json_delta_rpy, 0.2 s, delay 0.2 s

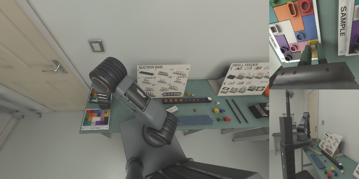R 351 298 41, 7 25 -97, 96 -26 0, 20. Base. Camera 7 146 785, 52 -16 -84, -30 -95 0

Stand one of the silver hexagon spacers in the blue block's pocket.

{"arm": {"position": {"x": 7.5, "y": -0.8, "z": 11.9}, "rotation": {"roll": 0.0, "pitch": 0.0, "yaw": -3.0}, "grip": 0.32}}
